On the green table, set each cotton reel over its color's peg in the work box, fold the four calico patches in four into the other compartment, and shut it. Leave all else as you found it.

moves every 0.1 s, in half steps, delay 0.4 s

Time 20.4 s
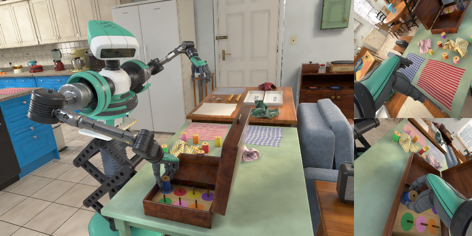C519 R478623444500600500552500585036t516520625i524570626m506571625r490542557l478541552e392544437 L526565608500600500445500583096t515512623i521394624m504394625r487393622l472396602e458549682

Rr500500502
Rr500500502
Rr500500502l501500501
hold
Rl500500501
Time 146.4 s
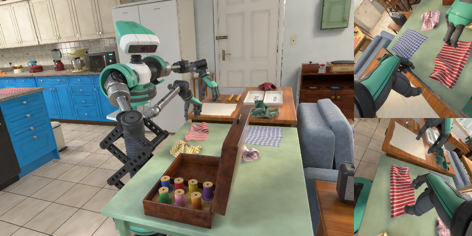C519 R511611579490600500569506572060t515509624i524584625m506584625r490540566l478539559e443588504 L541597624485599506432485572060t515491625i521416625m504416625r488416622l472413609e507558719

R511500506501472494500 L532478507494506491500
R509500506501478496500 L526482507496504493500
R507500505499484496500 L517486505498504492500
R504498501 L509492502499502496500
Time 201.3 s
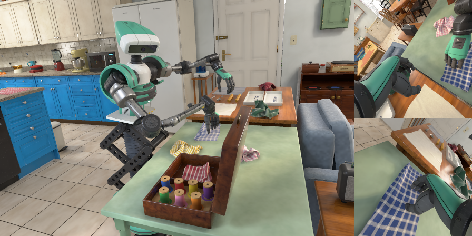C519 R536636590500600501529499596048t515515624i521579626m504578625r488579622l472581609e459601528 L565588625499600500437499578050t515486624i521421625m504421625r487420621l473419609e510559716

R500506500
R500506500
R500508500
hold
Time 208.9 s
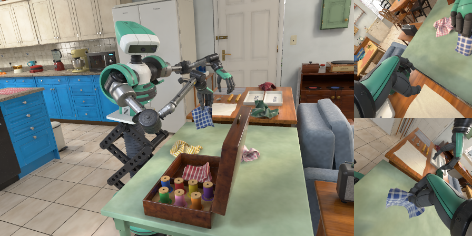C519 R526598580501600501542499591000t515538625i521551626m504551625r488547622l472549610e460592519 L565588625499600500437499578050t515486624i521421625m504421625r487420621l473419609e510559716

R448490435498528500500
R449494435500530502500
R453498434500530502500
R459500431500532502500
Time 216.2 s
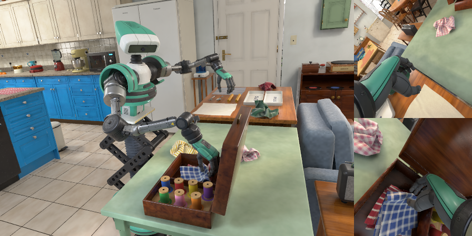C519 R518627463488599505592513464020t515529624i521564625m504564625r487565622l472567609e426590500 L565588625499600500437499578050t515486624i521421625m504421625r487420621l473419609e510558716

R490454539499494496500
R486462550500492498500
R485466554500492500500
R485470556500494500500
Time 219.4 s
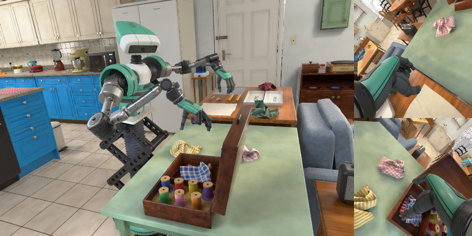C519 R511596498500600500598500480096t515488623i523603625m506606626r490540569l479539561e411585497 L565588625499600500437499578050t515486624i521421625m504421625r487420621l473419609e510559716

R480512521500478500500t500512500i501495498m500488500 L438518439500494500500t500497500i500501500m500501500
R476514521500474500500t500513500i501493499m500488500 L428522429500494500500t501493499i500503500m500501500l500502500
R476516521500472500500t500513500i500488500m500488500 L423522428500492500500t500499500i500500501e529510461
R476516523500474500500t500512500i500487500m500488500 L423522428500492500500t500496499i500503500m500502500
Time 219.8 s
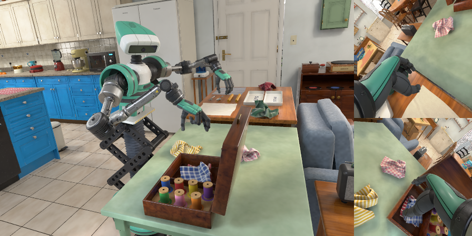C519 R509597500500600500599500485080t515501624i523594627m506598625r490540566l479539560e410585497 L562589622499600500436499577042t515482624i521425625m504425625r487425621l473422609e511559715

R477516525500474500500t500509500i500488500m500488500 L423520428500494500500t500503500i501500500m500501500
R475516526500474502500t500502500i500490500m500493500 L423522428500494500500
R476516523500472502500t500502500i500495500m501495500 L425522428500492500500i500499500m500499500
R476516523502472500500t500499500i499500500m500499500 L425522428500492500500
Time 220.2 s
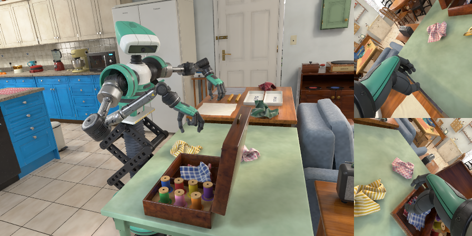C519 R505600504500600500600500503052t515516625i524583625m506582625r490540566l479539560e405586499 L547594607499600500432499574036t515477624i521427626m504426625r487426621l473424609e515562709

R476516523502474500500t500505499i500499500m500497499r500500499l500500499 L425520428500494500500e528518408
R474516524500474500500t500501500i500498500m500498500r500499500l501500500 L423520428500492500500e522516403
R474514524500474500500t500502500i500498500m500498500r500500499 L426522430500490500500e515518395
R476516523500474500500t500506499i500496499m500496499r500500498l500500499 L424526430500486500500e507522388
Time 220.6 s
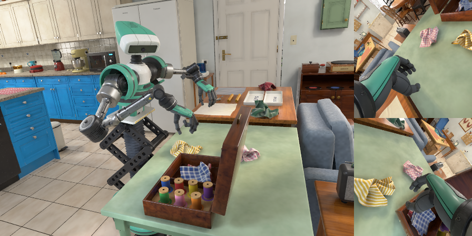C519 R500603509500600500597500523036t515521625i524572625m506573626r490540566l479539560e401589501 L531598592500600500429500570038t515479624i521427625m504427625r487426621l473424609e523566696

R476518523500472502500t499500500i500499500m501500500r500501500l500500501 L424528430500482500500e498522384
R476522523500472502500t500498500m500501500r500500501l500500501 L424528430500478500500e487522380
R478526523500474500500 L424530432500474500500e475518381
R480538521500476500500 L425536434500474500500e472500385
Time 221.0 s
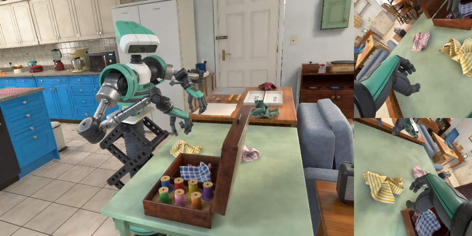C519 R494607514501600500591500541032t515524624i523571625m506570625r490540565l479539559e397591504 L515603577500600500424500565038t515480624i521427625m504426625r487426621l473424609e528570675

R485552515502476500500 L429542437500476500500e464500395
R490562508502480500500 L447556452500480498500e463516424
R497562503500486500500 L470570474e472528465
R500554502500492500500 L488572492498496500500e487528495
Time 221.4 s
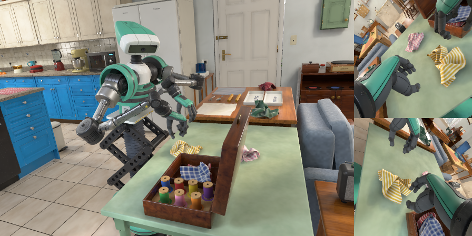C519 R490612519500600500582500558032t515523624i524570625m506570625r490540566l479539560e395593506 L499609562499600500414499551038t515480624i521427625m504426625r487426621l473424609e525575650

R501540504500496500500 L498558500
R500526502500498500500 L500536502
R500510500500498500500 L500514500
hold
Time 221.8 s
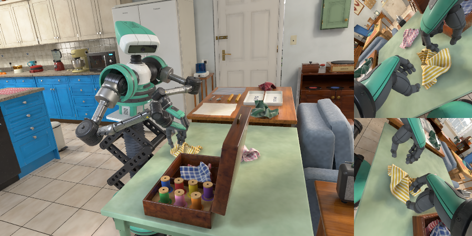C519 R488624520500600500574500568032t515523624i524570625m506570625r490540566l479539560e392596509 L490622554500600500409500541038t515480624i521427625m504426625r487426621l473424609e518577634

hold
hold
hold
hold
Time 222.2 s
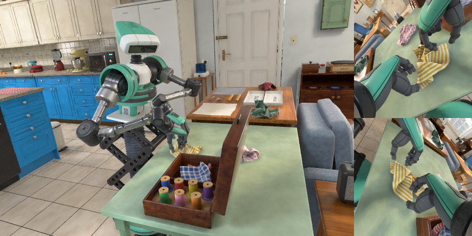C519 R488629521500600501572499569032t515523624i524570625m506570625r490540566l479539560e392597510 L490629554500600500409500541038t515480624i521427625m504426625r487426621l473424609e517580634

hold
R500510500 L500508500
R500518500 L502518502
R500522500 L502522502
R498522500 L502520500
R498524500 L500520500
R500522500 L500520500
R500512500 L502512500
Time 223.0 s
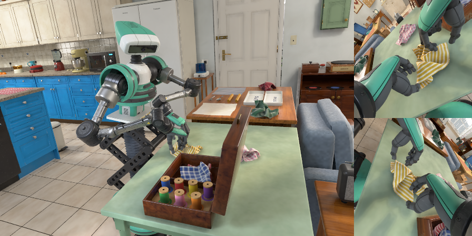C519 R488631521500600501572499569032t515523624i524570625m506570625r490540566l479539560e392598511 L490631554500600500409500541038t515480624i521427625m504426625r487426621l473424609e517581635

R500504500
hold
hold
L498500500
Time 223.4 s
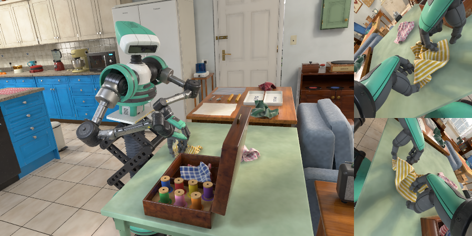C519 R488636521500600501572499569032t515523624i524570625m506570625r490540566l479539560e391599512 L490635554500600500409500541038t515480624i521427625m504426625r487426621l473424609e517583635

R500502502 L498502500
R500504502 L500504500
R500506500 L500506500
R500506500 L500506502
R498506500 L500506502
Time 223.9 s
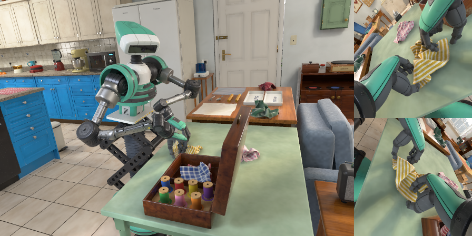C519 R488636521500600501572499569032t515523624i524570625m506570625r490540566l479539560e391599512 L491636554500600500409500541038t515480624i521427625m504426625r487426621l473424609e516583635

R498508500i500501500 L500506500
L500508500
R500506498m500501501 Li500499500
hold
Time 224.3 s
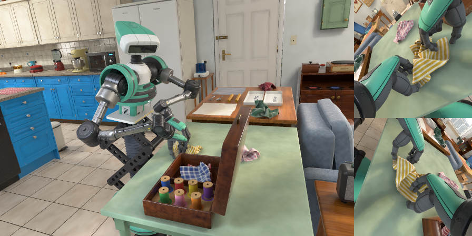C519 R488637521501600501572499569032t515523624i523569625m506570625r490540566l479539560e391599512 L491637554500600499409500541038t515480624i521427625m504426625r487426621l473424609e516584635

Rt500500501 L500506500t500500501
Ri501501501
Li500499501
hold
Ri500501500m501501501
Lt500501500
Rt499499500
Rm500501501
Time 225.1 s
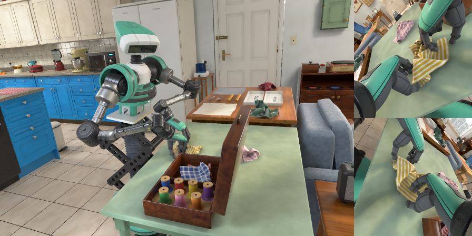C519 R488637521501600501572499569031t515524625i524570626m506570625r490540566l479539560e391599512 L490637554499600499409500541038t515479625i521427625m504426625r487426621l473424609e516584635

Rt499506500i500495500m500495501 L500506500t500495500i500506500m500505500r500504500l500504500
R500506500m500495500
Rt500507500i500494500m500494500 L500504500t500495500i500507500m500505500r500504500l500504500
Rt500507499i500494500m500494500 Lt500495500i500508499m500505500r500504500l500504500
R500506500t500508499i500494500m500495500 Lt500495500i500508499m500505500r500504500l500505500
R500504500t500508499i500494500m500495500 Lt500495500i500507499m500505500r500504500l500505500
R500504500t500506500i500494500m500495500 Lt500495500i500505500m500505500r500504500l500505500
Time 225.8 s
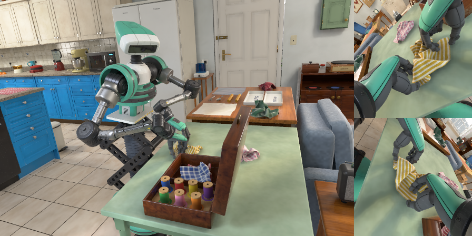C519 R488637521501600500572499569025t515526625i524566626m507566625r490540566l479539560e391599512 L491637554500600499409501541031t515476625i521429626m504431625r487430621l473428609e516584635

Rt500504500i500494500m500495500 Lt500495499i500504500m500505500r500504500l500506500
Rt500505500i500494500m500495500 Lt500494499i500504500m500505500r500504500l500506500
R498506500t500505500i500493500m500495500 Lt500495500i500505500m500505500r500504500l500506500
Rt500505500i500493499m500495500 Lt500496500i500505500m500505500r500504500l500506500
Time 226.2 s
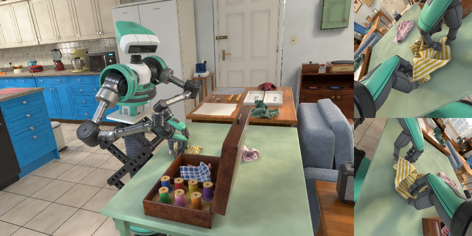C519 R488637521500600500572499569010t515534624i524559626m507559625r490540566l479539560e391599512 L490637554500600499409500541019t515471625i521439625m504437625r487435621l473434610e516584635

Rt500506500m500495500 L500506502t500496500i500506500m500505500r500504500l500506500
Rt500507500i499496499m499495500 Lt500495500i500506500m500505500r500504500l500506500
R500506498t500505498m499498499 Lt500495500i500506499m500505500r500505500l500506500
Rt501510496i498494498m499495498r500500499l500500499 L500504500t500495500i500507498m500505500r500505500l500505499
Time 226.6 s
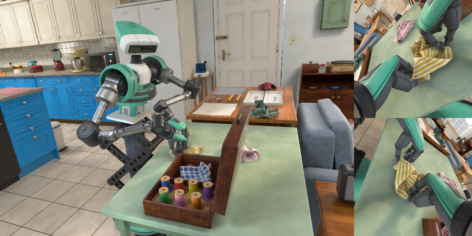C519 R488637521501600501572499569000t515539625i524551626m507552625r490540566l479539560e391599512 L491637554500600499409500541008t515466624i521443626m504443625r487440621l473441610e516584635

R500506498t502516495i498494498m499491497r500500497l500500497 Lt500494500m500505500r500505500
Rt502518495i498494498m499491497l501500497 L500506500t500495499m500502499r500507500
Rr500500497 Lt501489496i499507497m500503498
Rr500500497l501501497 Lt501485495i499509497m500504498
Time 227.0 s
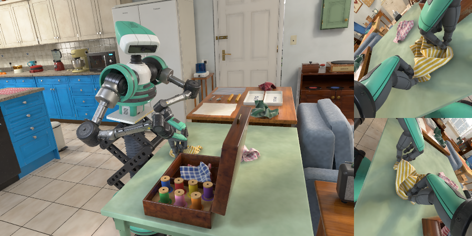C519 R488637521501600500572499569000t514539626i524548625m506551626r490540566l479539560e391599512 L490637554500600499409500541000t515462625i521449626m504449626r487445621l473449610e516584636

Rr500500497
Rr500500497l500500498 L502504500
Rr500500497l500500498
Rl500500498 Li498509496m501504498
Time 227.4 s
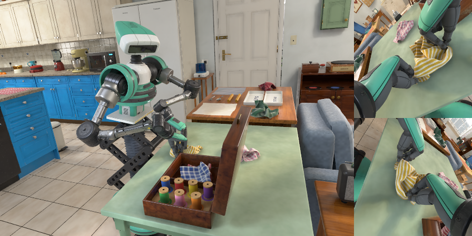C519 R488637521501600500572499569000t514540626i524547624m506549626r490540562l479539557e391599512 L490637554500600499409500541000t515461625i522450626m504451626r487453622l473451609e516584635

Rr500501498l500501498
L502506500
Rl500501499
Rr499501499l500501499
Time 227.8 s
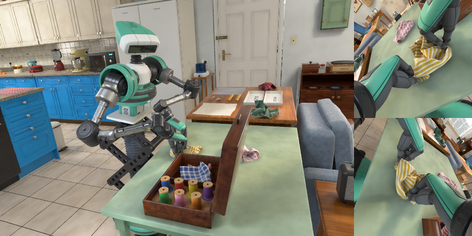C519 R488637521501600500572499569000t514540626i524547624m505549626r490540559l479540553e391599512 L490637554499600499409500541000t515460625i522450626m504451626r487453621l473451609e516584635

hold
Rr500501499
Rr500502499 L502504500
hold
hold
L502506500
hold
hold
L502504500
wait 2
R500494498 L502492500
R500482498 L502482500
R500472498 L500472500
R500470500 L500470502
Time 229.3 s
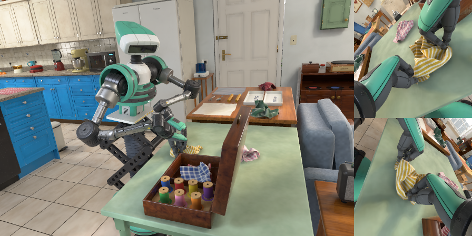C519 R488637521501600500572499569000t514540626i524547624m505549626r490543556l478542551e391599512 L490637554499600499409500541000t514460625i521450626m504451626r487453621l473451609e516584635

R500470502 L500470502
R500472502 L500474500
R500482500 L500484500
hold
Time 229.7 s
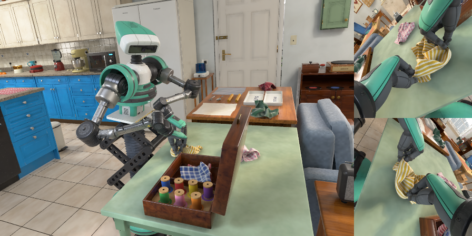C519 R488633521500600501572499569000t514540626i524547624m505549627r490543556l478542551e391598511 L491633554500600500409500541000t514460625i522449626m504451626r487453621l473451609e517583635

hold
hold
hold
hold
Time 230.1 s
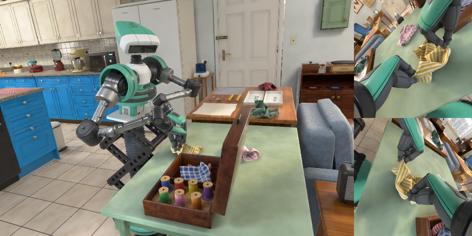C519 R488628521500600501572499569000t514540626i524547624m505549627r490543556l478542551e392597510 L491628554500600500409500541000t514460625i522449626m504451626r487453621l473451609e517581635

hold
R505488503500506500500 L507488505500502500500
R510476508500512500500 L517474511500504500500
R515462513500518500500 L526460519500506500500e524474526
R518456517500524500500 L532452524500508498500
R518450519498526500500 L534446527500508498500
R521450520500526500500 L536446527502508500500
R523450520500524500500 L536448527502508500500
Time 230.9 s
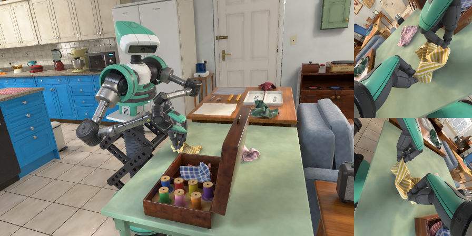C519 R489626521500600501575499566000t514540626i524547624m505549627r490543556l478542551e392597510 L492626555500600500409500542000t514460625i522449626m504451626r487453621l473451609e518580637

R525450521500524500500 L538450527500508500500
R528450525500524500500 L541454528500508500500
R532452526500522500500 L543456530500506500500e516470548
R536454527500520500500 L544458532500504500500
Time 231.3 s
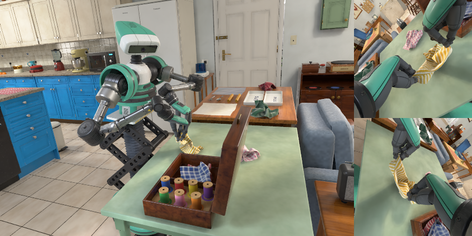C519 R493616525500600500586500552000t514540626i524547624m505549626r490543556l478542551e395596507 L499615560501600500412501547000t514460625i522449626m504451626r487453621l473451609e524574644

R539456529500518498500 L545458531502504500500
R539462531500516500500 L546462533
R541464530502514500500e576506500 L548464533500504500500
R544464532502514500500 L550466534
